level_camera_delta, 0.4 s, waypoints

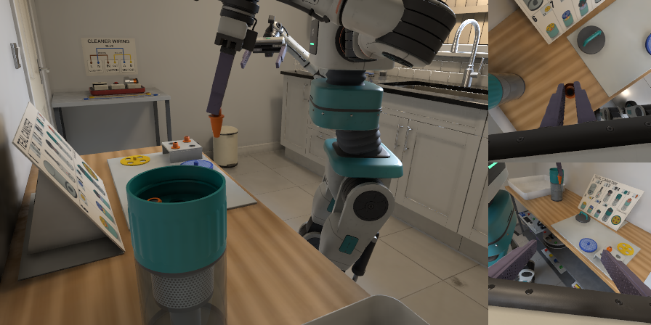R 63 94 1362, -26 48 -84, -95 4 32, 128. L -59 130 683, -26 96 1, 3 0 100, 18. Camera 429, 0 34 94, 100 -1 0

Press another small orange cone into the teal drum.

R500500500500500500500 L501471358499486500482
